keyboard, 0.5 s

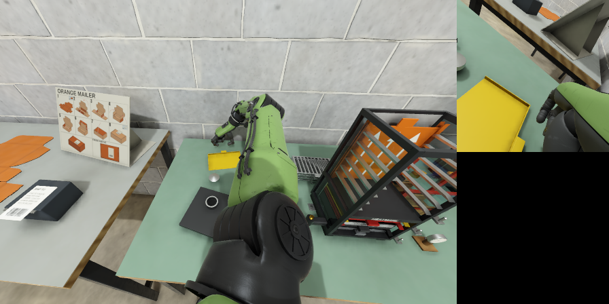R -27 520 639, 0 100 -4, -99 -1 -14, 29, tips 16 17 107, 16 77 108, 6 44 74, -10 40 66. Base. Head -69 41. Camera 1284, 0 66 75, 100 0 0

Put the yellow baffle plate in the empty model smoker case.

> d2 f19 s1 i2
